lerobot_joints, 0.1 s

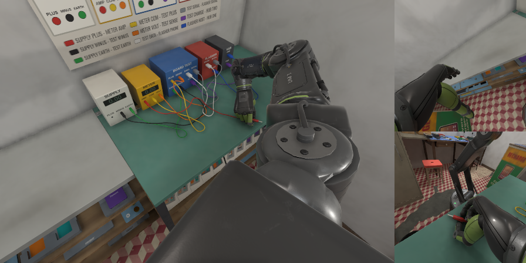R joints 73 72 -118 47 -56 100 44, 216 -601 -2, -42 -15 -90, -35 94 1, 9, tips 17 30 107, 18 65 108, 6 43 74, -10 40 66, -21 39 60. L joints 113 96 -88 141 82 -81 46, 332 325 259, 0 0 -100, -100 0 0, 96, tips 15 12 123, 21 -106 124, 4 -106 125, -13 -107 122, -28 -104 102. Torso joints 458. Base. Head -50 51. Camera 69 -59 571, 40 -48 -78, -77 -64 0
{"right_j1.pos": 73.0, "right_j2.pos": 72.0, "right_j3.pos": -117.6, "right_j4.pos": 47.0, "right_j5.pos": -56.2, "right_j6.pos": 99.8, "right_j7.pos": 44.4, "right_grip.pos": 10, "right_thumb_x.pos": 17.4, "right_thumb_y.pos": 29.6, "right_thumb_z.pos": 106.6, "right_index_x.pos": 17.7, "right_index_y.pos": 64.6, "right_index_z.pos": 108.0, "right_middle_x.pos": 6.1, "right_middle_y.pos": 43.4, "right_middle_z.pos": 74.0, "right_ring_x.pos": -10.1, "right_ring_y.pos": 40.4, "right_ring_z.pos": 66.0, "right_little_x.pos": -21.1, "right_little_y.pos": 39.5, "right_little_z.pos": 59.5, "left_j1.pos": 112.5, "left_j2.pos": 95.9, "left_j3.pos": -87.5, "left_j4.pos": 141.4, "left_j5.pos": 81.8, "left_j6.pos": -81.4, "left_j7.pos": 46.2, "left_grip.pos": 100, "left_thumb_x.pos": 15.0, "left_thumb_y.pos": 12.0, "left_thumb_z.pos": 123.1, "left_index_x.pos": 21.1, "left_index_y.pos": -105.7, "left_index_z.pos": 124.2, "left_middle_x.pos": 4.0, "left_middle_y.pos": -106.2, "left_middle_z.pos": 125.3, "left_ring_x.pos": -12.5, "left_ring_y.pos": -106.9, "left_ring_z.pos": 121.5, "left_little_x.pos": -28.1, "left_little_y.pos": -104.4, "left_little_z.pos": 102.2, "t1.pos": 458.2, "forward.pos": 0.0, "left.pos": 0.0, "turn_left.pos": 0.0, "pan.pos": -50.4, "tilt.pos": 51.4}

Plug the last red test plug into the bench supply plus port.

{"right_j1.pos": 72.6, "right_j2.pos": 71.9, "right_j3.pos": -117.5, "right_j4.pos": 46.8, "right_j5.pos": -56.0, "right_j6.pos": 99.5, "right_j7.pos": 44.2, "right_grip.pos": 10, "right_thumb_x.pos": 17.5, "right_thumb_y.pos": 30.3, "right_thumb_z.pos": 106.7, "right_index_x.pos": 17.6, "right_index_y.pos": 64.6, "right_index_z.pos": 107.9, "right_middle_x.pos": 6.1, "right_middle_y.pos": 43.8, "right_middle_z.pos": 73.3, "right_ring_x.pos": -10.1, "right_ring_y.pos": 40.7, "right_ring_z.pos": 65.9, "right_little_x.pos": -20.9, "right_little_y.pos": 39.5, "right_little_z.pos": 59.7, "left_j1.pos": 112.5, "left_j2.pos": 95.9, "left_j3.pos": -87.5, "left_j4.pos": 141.4, "left_j5.pos": 81.8, "left_j6.pos": -81.4, "left_j7.pos": 46.2, "left_grip.pos": 100, "left_thumb_x.pos": 15.0, "left_thumb_y.pos": 12.0, "left_thumb_z.pos": 123.1, "left_index_x.pos": 21.1, "left_index_y.pos": -105.7, "left_index_z.pos": 124.2, "left_middle_x.pos": 4.0, "left_middle_y.pos": -106.2, "left_middle_z.pos": 125.3, "left_ring_x.pos": -12.5, "left_ring_y.pos": -106.9, "left_ring_z.pos": 121.5, "left_little_x.pos": -28.1, "left_little_y.pos": -104.4, "left_little_z.pos": 102.2, "t1.pos": 458.2, "forward.pos": 0.0, "left.pos": 0.0, "turn_left.pos": 0.0, "pan.pos": -50.3, "tilt.pos": 51.4}
